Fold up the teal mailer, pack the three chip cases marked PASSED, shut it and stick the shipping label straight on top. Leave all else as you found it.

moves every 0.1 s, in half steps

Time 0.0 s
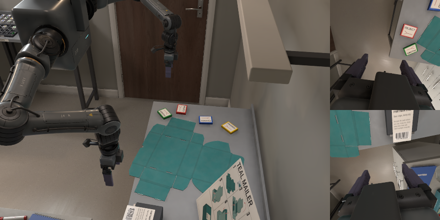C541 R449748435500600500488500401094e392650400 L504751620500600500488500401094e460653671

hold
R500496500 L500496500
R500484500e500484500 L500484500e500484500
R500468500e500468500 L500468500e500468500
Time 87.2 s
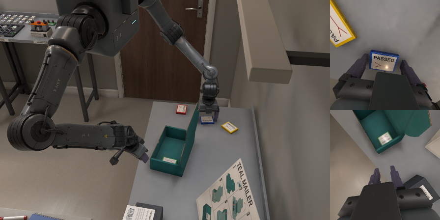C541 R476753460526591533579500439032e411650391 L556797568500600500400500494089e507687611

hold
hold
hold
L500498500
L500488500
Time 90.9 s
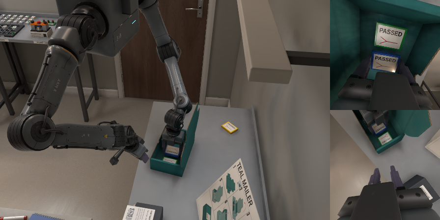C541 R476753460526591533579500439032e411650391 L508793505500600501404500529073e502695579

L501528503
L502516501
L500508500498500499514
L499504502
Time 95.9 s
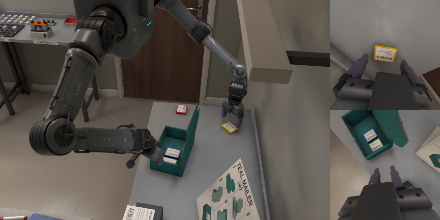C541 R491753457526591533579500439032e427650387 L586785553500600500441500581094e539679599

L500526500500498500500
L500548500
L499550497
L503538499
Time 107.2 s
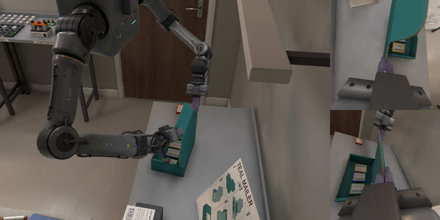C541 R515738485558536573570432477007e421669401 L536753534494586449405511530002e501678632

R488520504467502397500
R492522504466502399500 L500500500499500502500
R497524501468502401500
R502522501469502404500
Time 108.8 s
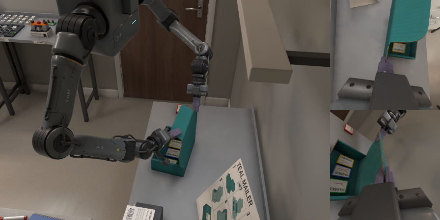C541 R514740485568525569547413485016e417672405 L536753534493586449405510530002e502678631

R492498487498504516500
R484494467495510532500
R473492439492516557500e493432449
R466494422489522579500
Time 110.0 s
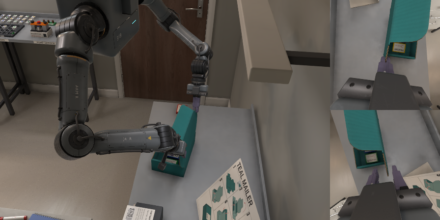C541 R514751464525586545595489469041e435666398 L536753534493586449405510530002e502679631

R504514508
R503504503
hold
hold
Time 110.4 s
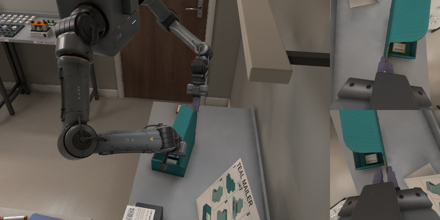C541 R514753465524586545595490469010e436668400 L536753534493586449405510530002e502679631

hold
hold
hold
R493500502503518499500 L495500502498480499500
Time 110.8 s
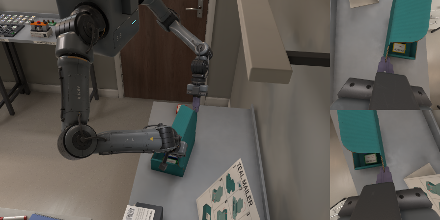C541 R514753465525586544594489468002e436668400 L536753534494586449405511528002e502679631

R487502506505542498500 L486502503496458501500
R478504513507564498500 L474504501493436502500
R479504518508582496500 L474504497491418501500
R479504522508588495500 L469504491490412503500
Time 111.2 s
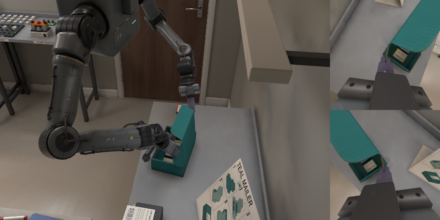C541 R510753468547583530565490425002e423669401 L531753534521583448403509477002e485679638

R480504527508586495500e439536544 L467502486489414500500e345534470
R487504529509582493500e440556572 L472502484489418500500e311544423
R491504531509578493500e430580617 L474504482487420500500e314538386
R493504531511576493500e429588657 L476506485487422500500e357526376
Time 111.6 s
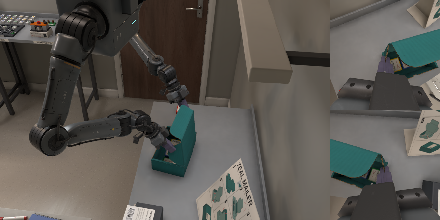C541 R507754473560580501508494401002e408681417 L526754532549579464436505423002e449687623

R495506530510576489500e453576666 L476506483488426498500
R494508528509576486500e485560658 L480506480485426495500
R487512525506560477500 L476512485482440485500
R472524520498536463500 L467522497481464470500
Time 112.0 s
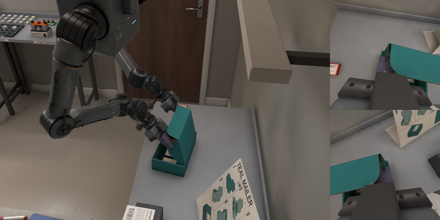C541 R505756479565571474461502408002e402694450 L521756528569571483479497402002e431689599

R461534514490516452500 L461534509480484455500
R457544512484506443500 L459542515482494445500
R463548508482502443500 L465546515484500443500
R471546504482500449500 L473544511487502448500
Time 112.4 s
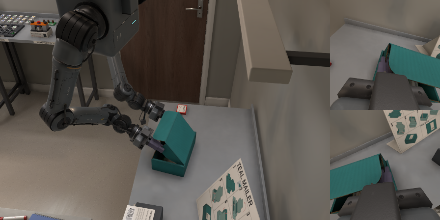C541 R497765482587536466460508409002e400694460 L512765531591535478479492402002e428688598

R480538503483498460500 L482536508490502458500
R485528501487498472500e529508574 L489526507494504470500
R492518499490498486500e520504550 L494516504497504484520
R496508501496500494500e511500523 L497508503500502494500
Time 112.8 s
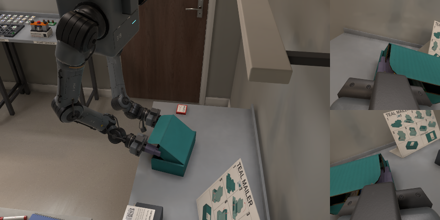C541 R494771483593516466465507407002e405697474 L510770532595515474475493403002e432691588

R499502497 L500502500
hold
R500500500500500500500
hold
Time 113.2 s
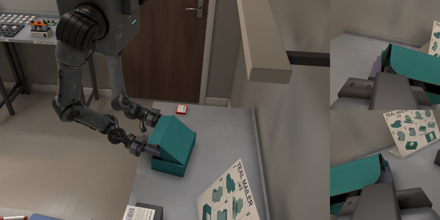C541 R494771482592516466464507407002e406697474 L510771532595515474475493403022e433692587

L490498503
L469494510
L454490528506510502500
L452484555514526507500
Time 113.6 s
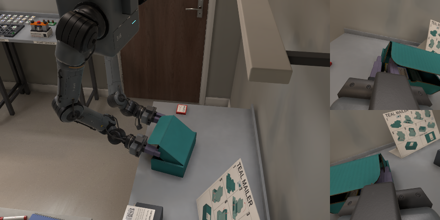C541 R494771482592516465464506407002e406697474 L503769536594518470470496405022e430690592

L466474571524544511532
L490462558531556515500e535436693
L509452533534564517500e548420674
L522432493536572517500e586424652
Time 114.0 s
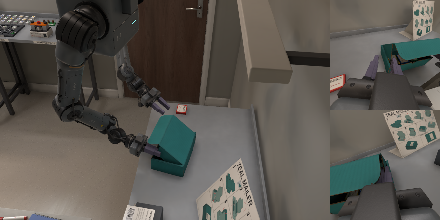C541 R494771482592516466464507407002e406696474 L501760546570539440432510427044e435676631

L526418456540578519500
L518432428542578519500
L500460413542578519500
L488488409538572518500
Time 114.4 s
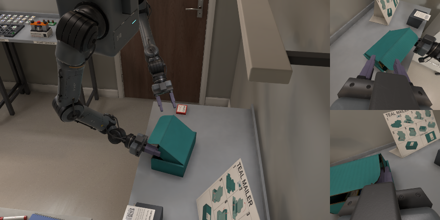C541 R494771482592516465464507407002e406696474 L503748531523567429403513481054e464670648

L482508413534566517500
L481518417533560516500
L488518428528550512500
L491512442522538510500
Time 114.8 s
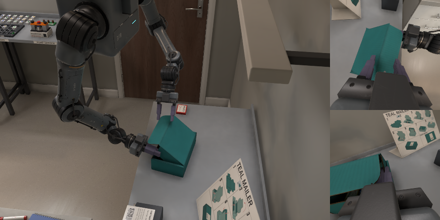C541 R494771482592516465464506407002e406696474 L499751515489582444403503524054e486685630

L495506466512522507500
hold
hold
hold
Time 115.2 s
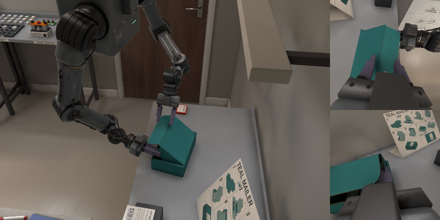C541 R494771482592516465464507407002e406696475 L498752512484584448405500530054e491688622

hold
hold
L501500496
hold
hold
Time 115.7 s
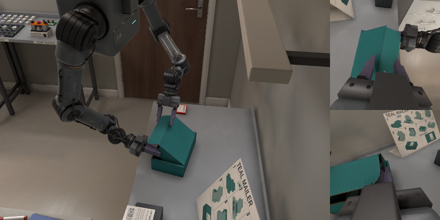C541 R494771482592516465464507407002e406696474 L498752512484584448405500530054e492688622

hold
L505514498502500505500
L508530496504502508500
L506528496502502507500
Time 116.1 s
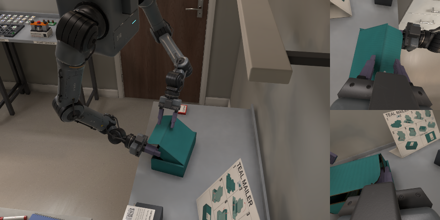C541 R494771482592516466464507407002e406696474 L499756511480584449405496531054e493689619

R500500500501500498520 L500522500502500505500
hold
hold
hold
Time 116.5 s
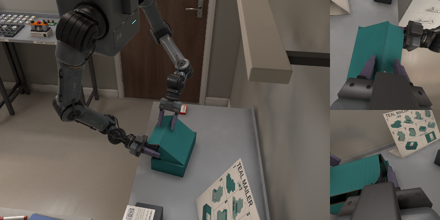C541 R494771482593516466464507407022e406697475 L500757511479584450405495531054e493690618

hold
hold
R496498501
R479496505
R457496508501500504500e460486500
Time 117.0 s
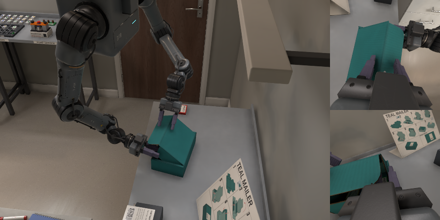C541 R493770483593516465464507407022e405696475 L500757511479584450405495531054e493690618

R440496489503500514500e433478467
R435496462505496523478
R456502444497482531500
R484506443487466536500 L498502499
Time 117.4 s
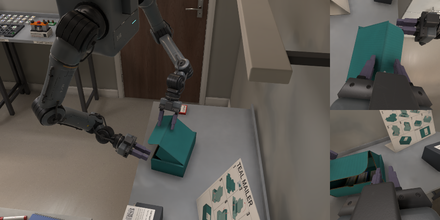C541 R480770476590531471469502405022e391690459 L499757511479584450405495531054e493690618

R516506461473444535500
R532506482463422533500
R539506491456410533500
R539506491454408532500
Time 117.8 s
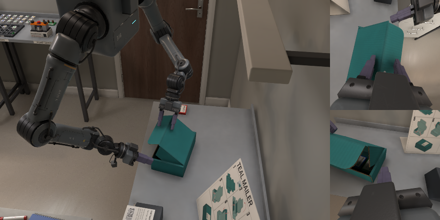C541 R486771471585552507523475406000e396681425 L499758511479584450405495531054e493690618

R539506493456408533500
R538508495456410533500
R543514499460420528500
R544522507470436525500
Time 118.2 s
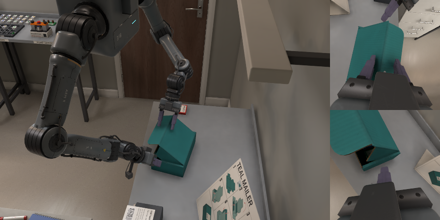C541 R494773469556576533579463452000e414671405 L499758511479584450405495531054e493690618

R538526518482462515500
R533530520492484505500 L500502500499500497500
R517534523499494504500e533524520 L498508499493500485500
R511530517 L501514498490500469500
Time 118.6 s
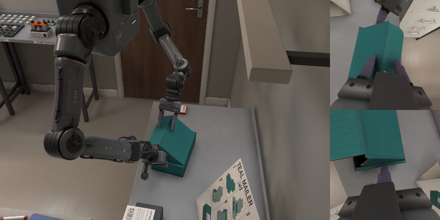C541 R501780473543583535589465471000e425676407 L500758511483584448405500531054e491689620

R504518508 L501518498487500459500
L504520499485500459500
L508522501488500464500
L515522501492498469500
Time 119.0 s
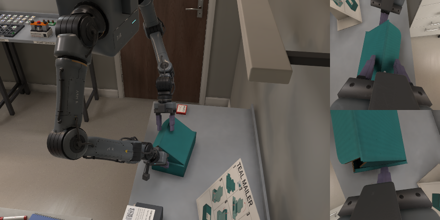C541 R501781474544582536589465471000e426677408 L500762510506580440409529530054e482687627

L517518500495498479500
L518514498497500486500
L518514496
L514516497
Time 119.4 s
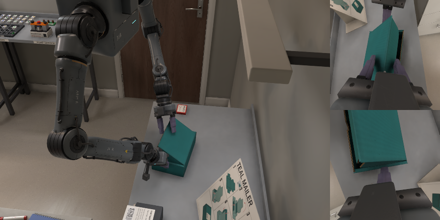C541 R501781474544582536589465471000e426677408 L503766510514577438413540529054e480688626

L509520499
L504526501
L499530502
L495528502501498503500
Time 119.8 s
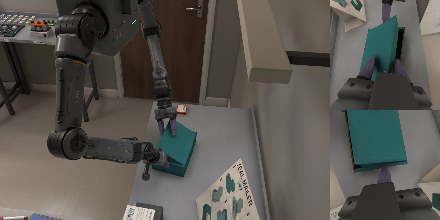C541 R501781474544582536589465471000e426677408 L503770510515576437413541529055e480689625

L481514506506498513500
L466500511509500527500
L466498511511500536500
L476508508514500539500
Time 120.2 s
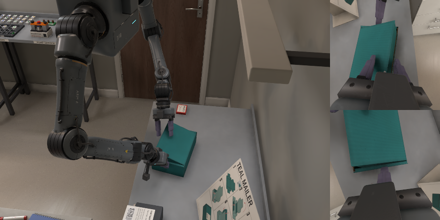C541 R501781474544582536589465471000e426677408 L498772512503581442408525529054e481689624

L483516505514500539500
R494508500 L490522505512500538500
R483494494495502496500 L494524504512502538500
R468476482493500489540 L497520501511502536500
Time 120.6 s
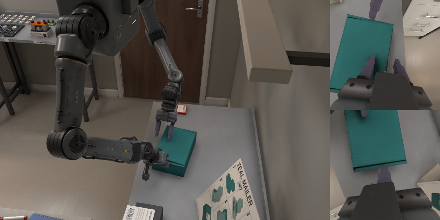C541 R500780473545582535589464471000e424676408 L496776512480584449405496531054e487692616

R448460462493498478540 L498514499508500524500
R432452441491498471540 L500510500506500513500
R416462425492498469540 L498508499502500507500
R413474416491496467532 L498504499501498503500
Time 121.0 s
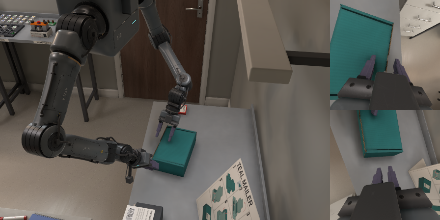C541 R486771462559575531581447475026e411665400 L496777512469582452406483530054e491693610

R410482412491496467500 L500494500503490499500
R410484412491498467500 L504480499504480495460
R412484413491498465500 L520464499506464489460
R413484411491498465500 L537456496507450486460
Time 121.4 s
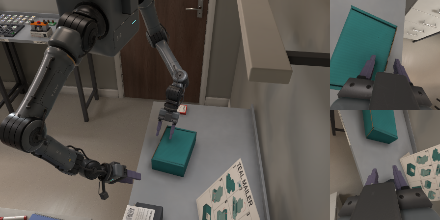C541 R467768443575560528566427482044e401656398 L498773512481585451402486514054e486693615

R415490410491498467500 L556460497508446484500
R427500414491496467500 L567470497506446483500
R453520424492496469500 L554482496505460487460
R478540432492498474500e476582579 L535490498503474491472
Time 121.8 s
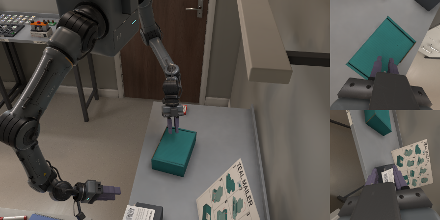C541 R452768424586543527547412489044e394662405 L510766511508588453403496477014e479692618

R494546440493500478500e485588590 L524492498503484492500
R499542451494500487500e505578580
R503530467496502492500e518556557
R504514484499502497500e511528527
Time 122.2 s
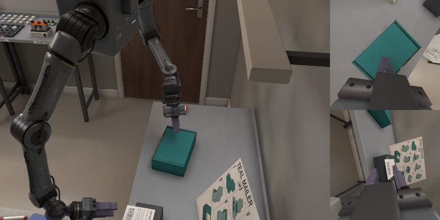C541 R451776414591534526536407493044e394678422 L513765511514588455404500470000e478693618

hold
hold
R503500499
hold
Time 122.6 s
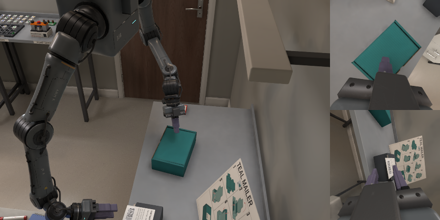C541 R451777413591534526537407493044e395678422 L513765511514588455404500471000e478693618

hold
hold
R520500499
R540500495
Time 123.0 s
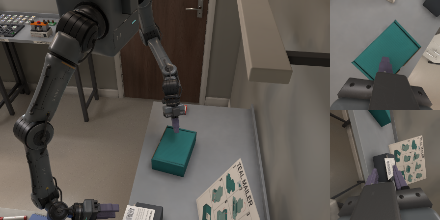C541 R454777413591534526537407493044e395678421 L513765511514588455404500471000e478693618

R548500492
R543500492
R532500494
R523500495
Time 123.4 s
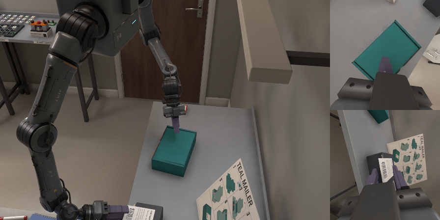C541 R463777411591534526537407493044e399678418 L513765511514588455404500471000e478693618

hold
hold
hold
R500500500500500500460
R501500498500500500460
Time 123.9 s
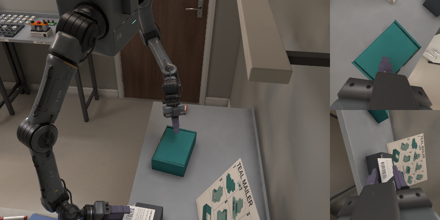C541 R463777411591534526537407493044e400678418 L513765511514588455404500471000e478693618

R500500500500500500460
R500500500
hold
R500500500500500500469
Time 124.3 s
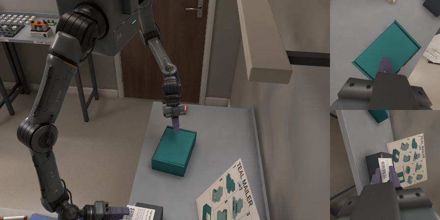C541 R463777411591534526537407493017e400678418 L513765511514588455404500471000e478693618

hold
hold
R500498500
R500490500
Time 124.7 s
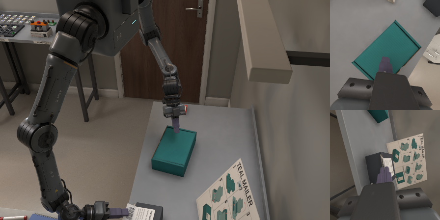C541 R463777411591534526537407493000e400677417 L513765511514588455404500471000e478693618

R501470503
R502446507
R502430518 L500500500
R506422524
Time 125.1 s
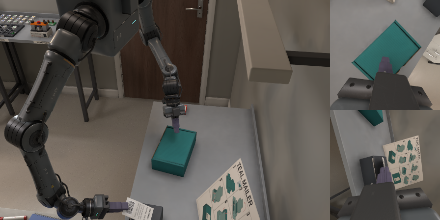C541 R464766413590534525537407493000e397666407 L513765511514588455404500471000e478693618

R507438522
R504472512
R502494505
hold
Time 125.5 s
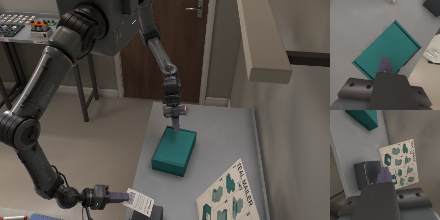C541 R465758416590534525537407493000e396658402 L513765511514588455404500471000e478693618

hold
R510500520
R524500547
R540502578500502500500
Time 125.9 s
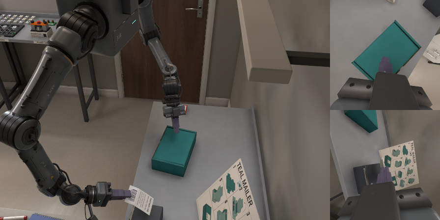C541 R467758421591534526537407493000e396658402 L513765511514588455404500471000e478693618

R551502601500506500500
R555500613
R554500615500504500500
R556500611500506500500e514548531
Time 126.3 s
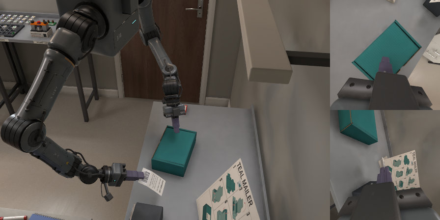C541 R479758444591534522536407492000e398665406 L513765511514588455404500471000e478693618

R557500614
R557500614500504500500
R555500613500504500500
R554502615500504500500
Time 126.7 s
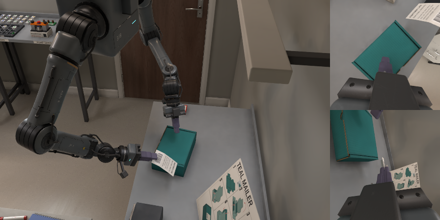C541 R491758469592534519536407490000e401677416 L513765511514588455404500471000e478693618

R555504613500504500500
R549514613502504501500e530560581
R540524608
R529524585
